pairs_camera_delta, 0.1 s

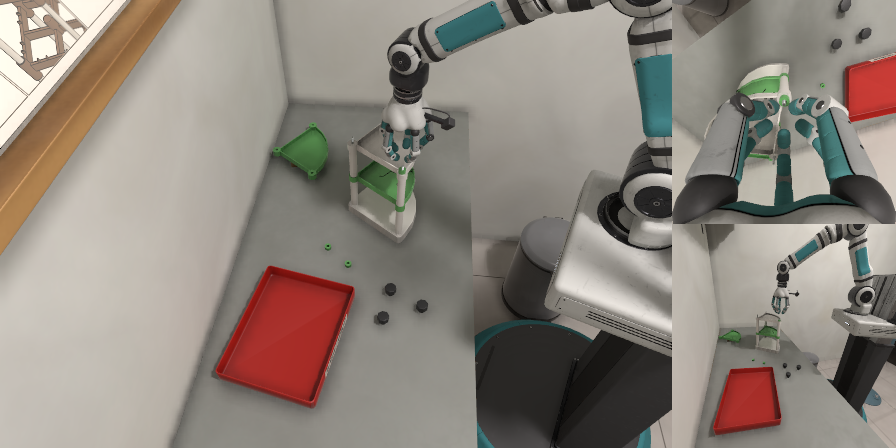R 156 -169 1151, 6 64 77, -100 5 3, 30, tips 0 -23 147, 22 -7 147, 13 19 147, -14 19 147, -22 -7 147. Base. Camera 1110, -5 -64 -77

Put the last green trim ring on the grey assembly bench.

position x=+0 y=+3 z=+4 grip=+1 thumb thumb_x=+0 thumb_y=+0 thumb_z=+0 index index_x=+0 index_y=+0 index_z=+0 middle middle_x=+0 middle_y=+0 middle_z=+0 ring ring_x=+0 ring_y=+0 ring_z=+0 little little_x=+0 little_y=+0 little_z=+0 | base forward=+0 left=+0 turn_left=+0.0
